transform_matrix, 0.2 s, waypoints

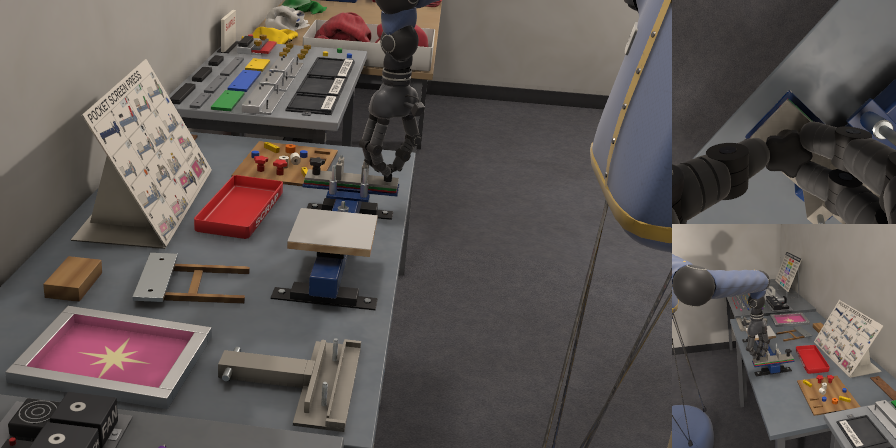R 519 -443 122, 0 0 -100, 78 62 0, 19, tips 0 -22 176, 15 20 177, -15 20 178. Base. Camera 476 1348 801, 8 -90 -42, -99 -11 5
matrix: -0.625 0.781 -0.003 0.519 0.781 0.625 0.004 -0.443 0.005 0.000 -1.000 0.122; gripper: 0.019; thumb: 0.000 -0.022 0.176; index: 0.015 0.020 0.177; middle: -0.015 0.020 0.178
base: 0.000 0.000 0.000

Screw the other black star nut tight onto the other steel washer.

matrix: -0.245 0.970 -0.002 0.519 0.970 0.245 0.006 -0.441 0.007 0.000 -1.000 0.124; gripper: 0.004; thumb: 0.000 0.004 0.164; index: 0.015 -0.001 0.169; middle: -0.015 -0.002 0.169
